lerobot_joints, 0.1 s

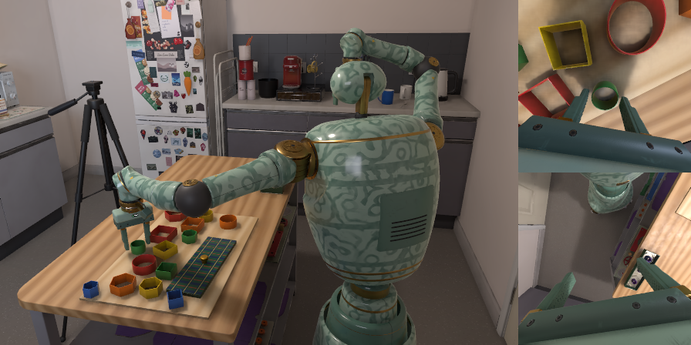R joints 151 34 -91 101 -96 135 -157, 387 -140 394, 0 0 -100, 0 100 0, 110. L joints 119 110 -109 86 117 -103 20, 283 682 36, 0 0 -100, -17 98 0, 55. Torso joints 224. Base. Camera -890 733 695, 87 -34 -36, -37 -93 -2
{"right_j1.pos": 150.5, "right_j2.pos": 34.3, "right_j3.pos": -90.9, "right_j4.pos": 101.0, "right_j5.pos": -95.5, "right_j6.pos": 134.8, "right_j7.pos": -157.1, "right_grip.pos": 100, "left_j1.pos": 118.9, "left_j2.pos": 109.6, "left_j3.pos": -109.1, "left_j4.pos": 86.1, "left_j5.pos": 117.3, "left_j6.pos": -102.9, "left_j7.pos": 19.5, "left_grip.pos": 50, "t1.pos": 223.8, "forward.pos": 0.0, "left.pos": 0.0, "turn_left.pos": 0.0}

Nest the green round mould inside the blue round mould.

{"right_j1.pos": 150.5, "right_j2.pos": 34.3, "right_j3.pos": -90.9, "right_j4.pos": 101.0, "right_j5.pos": -95.5, "right_j6.pos": 134.8, "right_j7.pos": -157.1, "right_grip.pos": 100, "left_j1.pos": 118.8, "left_j2.pos": 109.5, "left_j3.pos": -109.7, "left_j4.pos": 85.8, "left_j5.pos": 117.0, "left_j6.pos": -101.9, "left_j7.pos": 19.1, "left_grip.pos": 35, "t1.pos": 223.8, "forward.pos": 0.0, "left.pos": 0.0, "turn_left.pos": 0.0}
